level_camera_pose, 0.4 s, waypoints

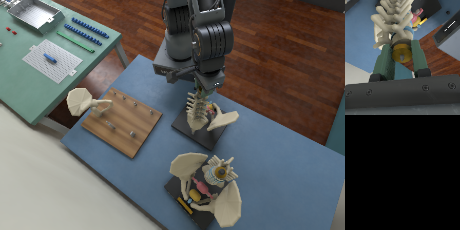R 65 479 304, -1 100 0, -41 0 91, 29. Base. Camera 868, -7 91 41, 100 7 0
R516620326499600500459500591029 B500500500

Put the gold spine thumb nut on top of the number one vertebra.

R516620325500600499545501590000
